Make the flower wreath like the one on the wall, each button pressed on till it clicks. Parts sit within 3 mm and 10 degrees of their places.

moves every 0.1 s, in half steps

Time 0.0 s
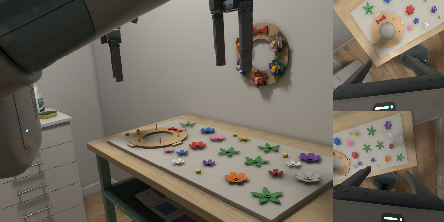C513 R536516439500600500521500402128e522461356 L453528540500600500521500402128e371458563

R499498498 L499498498
B501503504
B502509515
B504518530
B506527545
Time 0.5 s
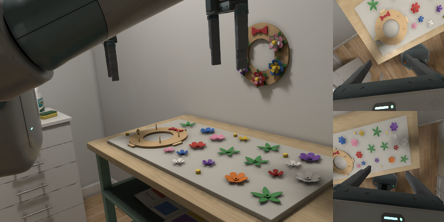C513 R534516451500600500527501404128e524461365 L445528547500600500527500404128e365458566

B508536558
B508542568
L495500503 B508545574
B508546576
B509545575
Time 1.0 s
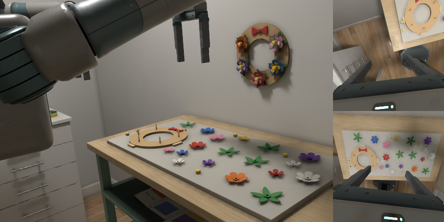C513 R516516509500600500550500413128e528461419 L406528579500600500550500413128e325459576

B508543570
B507538562
B506531552
B505522539
B503513523
